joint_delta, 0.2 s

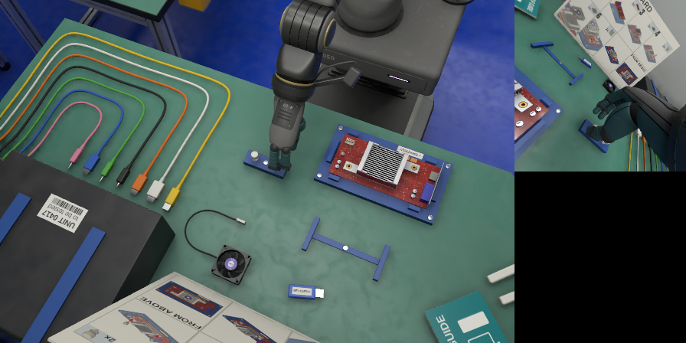R joints -2 2 -3 116 2 25 -1, 500 3 60, 0 1 -100, 100 -2 0, 22, tips 13 22 104, 20 56 105, 5 56 105. Torso joints 383. Base. Camera 845 165 801, -36 -24 -90, -41 91 -8

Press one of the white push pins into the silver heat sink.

R523522490489550489428498t500500500i500500500m500500500 B500500500
